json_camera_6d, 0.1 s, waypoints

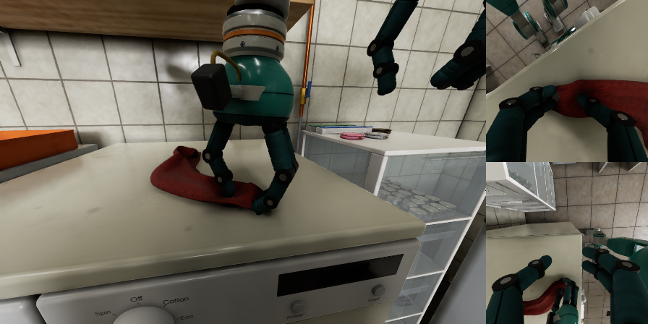R 191 -94 177, 0 95 31, 17 30 -94, 45, tips 0 -32 146, 12 31 147, -12 30 146. L 2 39 210, -5 94 33, -89 -19 41, 30, tips 0 23 145, 12 -24 146, -12 -24 146. Base. Head -10 18. Camera 119, 0 -95 -31
{"right": {"position": [0.191, -0.094, 0.177], "rotation": [0.986, -0.054, 0.157, 0.167, 0.300, -0.939], "gripper": 0.045, "thumb": [0.000, -0.032, 0.146], "index": [0.012, 0.031, 0.147], "middle": [-0.012, 0.030, 0.146]}, "left": {"position": [0.002, 0.039, 0.210], "rotation": [-0.451, 0.274, -0.849, -0.891, -0.191, 0.412], "gripper": 0.030, "thumb": [0.000, 0.023, 0.145], "index": [0.012, -0.024, 0.146], "middle": [-0.012, -0.024, 0.146]}, "base": [0.000, 0.000, 0.000], "head": [-0.173, 0.313]}

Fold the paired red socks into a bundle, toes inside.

{"right": {"position": [0.191, -0.094, 0.178], "rotation": [0.986, -0.058, 0.157, 0.168, 0.305, -0.937], "gripper": 0.046, "thumb": [0.000, -0.032, 0.146], "index": [0.012, 0.030, 0.147], "middle": [-0.012, 0.030, 0.146]}, "left": {"position": [0.000, 0.040, 0.212], "rotation": [-0.451, 0.272, -0.850, -0.891, -0.192, 0.411], "gripper": 0.025, "thumb": [0.000, 0.020, 0.145], "index": [0.012, -0.021, 0.146], "middle": [-0.012, -0.020, 0.146]}, "base": [0.000, 0.000, 0.000], "head": [-0.167, 0.302]}
